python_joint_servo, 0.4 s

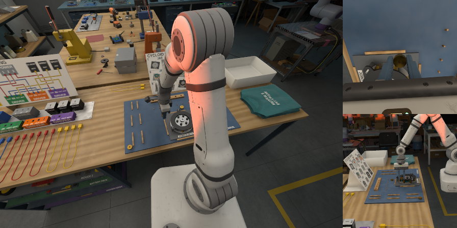R joints -16 25 122 6 33 -89, 479 136 91, -1 6 -100, 99 17 0, 27. Torso joints 544. Base. Head -6 52. Camera -2 141 708, 61 -7 -79, -11 -99 0
arm.servo_j([-0.284, 0.433, 2.122, 0.104, 0.578, -1.545])
arm.gripper.move(0.027)
torso.move(0.544)
base.move(0.000, 0.000, 0.000)
head.move(-0.112, 0.906)

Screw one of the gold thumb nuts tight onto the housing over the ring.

arm.servo_j([-0.267, 0.352, 2.254, 0.065, 0.544, -2.283])
arm.gripper.move(0.000)
